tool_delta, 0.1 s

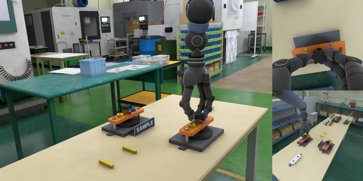R 202 318 862, 0 100 0, 81 0 58, 32, tips 0 -27 176, 15 27 177, -15 27 178. Base. Camera 417, -1 25 97, 100 6 0

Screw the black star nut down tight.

R502500499500500550485t500526488i500481494m500478492
